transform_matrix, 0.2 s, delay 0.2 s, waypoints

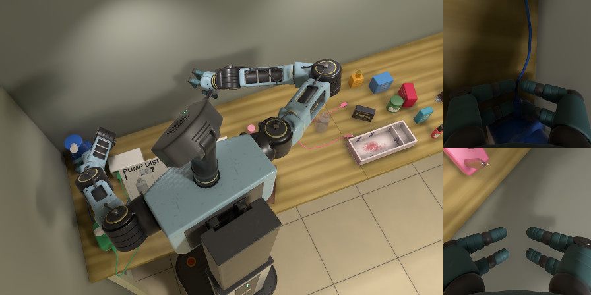R 504 -227 268, 66 23 -71, 53 53 66, 24, tips 19 -20 109, 19 20 109, -19 20 109, -19 -20 109. L 548 311 27, 2 62 -78, 20 76 62, 4, tips 19 10 109, 19 -10 109, -19 -11 109, -19 11 109. Base. Camera -313 153 1472, 40 -23 -89, -54 -84 -3
right matrix: -0.536 0.528 0.659 0.504 0.813 0.533 0.234 -0.227 -0.228 0.661 -0.714 0.268; gripper: 0.024; thumb: 0.019 -0.020 0.109; index: 0.019 0.020 0.109; middle: -0.019 0.020 0.109; ring: -0.019 -0.020 0.109
left matrix: -0.979 0.204 0.023 0.548 0.174 0.762 0.624 0.311 0.110 0.615 -0.781 0.027; gripper: 0.004; thumb: 0.019 0.010 0.109; index: 0.019 -0.010 0.109; middle: -0.019 -0.011 0.109; ring: -0.019 0.011 0.109
base: 0.000 0.000 0.000

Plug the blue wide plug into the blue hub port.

right matrix: -0.536 0.529 0.658 0.505 0.813 0.533 0.234 -0.227 -0.227 0.660 -0.716 0.268; gripper: 0.025; thumb: 0.019 -0.020 0.110; middle: -0.019 0.021 0.108
left matrix: -0.980 0.197 0.023 0.557 0.169 0.764 0.623 0.308 0.105 0.614 -0.782 0.028; gripper: 0.003; thumb: 0.019 0.009 0.109; middle: -0.019 0.011 0.086; ring: -0.019 -0.011 0.086
base: 0.000 0.000 -0.001
